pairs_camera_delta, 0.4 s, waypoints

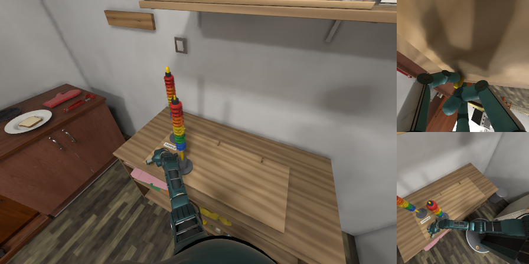R -273 184 879, -64 41 65, -12 79 -61, 21, tips 0 -16 145, -19 -11 99, -16 9 154. Base. Head 23 45. Camera 772, 0 -71 -70

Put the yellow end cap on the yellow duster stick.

position x=-15 y=-26 z=-66 rotation rx=+2.5 ry=+4.8 rz=-4.1 grip=-15 thumb thumb_x=+0 thumb_y=+5 thumb_z=-3 index index_x=+0 index_y=+0 index_z=+0 middle middle_x=+3 middle_y=-2 middle_z=-1 | base forward=+0 left=+0 turn_left=+0.0
